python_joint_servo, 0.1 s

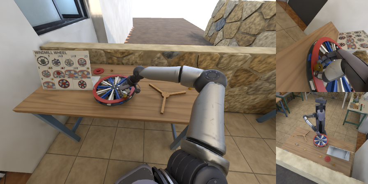R joints 125 51 48 98 -51 -43 -32, 523 -133 89, -1 -1 -100, 53 85 -2, 18, tips 11 23 104, 20 54 105, 5 53 105, -8 34 49. Torso joints 685. Base. Head -26 46. Camera 124 -37 539, 63 -30 -72, -43 -90 0
arm.servo_j([2.187, 0.895, 0.840, 1.706, -0.888, -0.749, -0.560])
arm.gripper.move(0.018)
arm.move_thumb(0.011, 0.023, 0.104)
arm.move_index(0.020, 0.054, 0.105)
arm.move_middle(0.005, 0.053, 0.105)
arm.move_ring(-0.008, 0.034, 0.049)
torso.move(0.685)
base.move(0.000, 0.000, 0.000)
head.move(-0.448, 0.798)

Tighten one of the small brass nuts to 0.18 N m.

arm.servo_j([2.497, 0.691, 0.451, 1.907, -1.195, -0.415, 0.303])
arm.gripper.move(0.003)
arm.move_thumb(0.016, 0.040, 0.099)
arm.move_index(0.019, 0.045, 0.102)
arm.move_middle(0.005, 0.046, 0.102)
arm.move_ring(-0.008, 0.034, 0.048)
head.move(-0.447, 0.798)
